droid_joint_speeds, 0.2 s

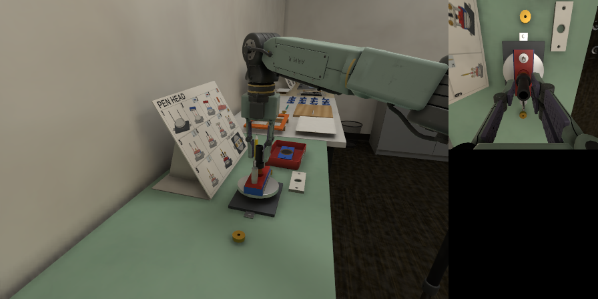R joints -44 107 80 95 72 98 51, 731 -54 935, 0 0 -100, -97 25 0, 28. Torso joints 590. Camera 761 541 1186, 9 -92 -38, -100 -9 -2

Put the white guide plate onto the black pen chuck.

[0.00, 0.00, 0.00, 0.00, 0.00, 0.00, 0.00, 0.71, 0.000]
